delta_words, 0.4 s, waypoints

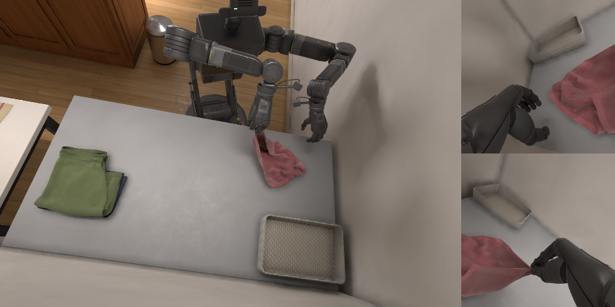R 202 750 412, 0 100 -1, -13 -1 -99, 0, tips 16 44 125, 22 52 126, 7 50 126, -12 47 122, -27 49 110. L 461 876 464, 0 100 1, -38 0 92, 45, tips 15 -17 124, 21 -77 125, 4 -77 125, -12 -77 122, -27 -80 109. Base. Camera 1039, 11 92 37, 99 -12 0

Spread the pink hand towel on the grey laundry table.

R left 9 up 29 near 4 tipnear 7 ccw 1 tipleft 1t504541476i496476488m497488493r500500500l500500500 L right 0 open 1t500500500i500500500m500500500l500500500 B500500500
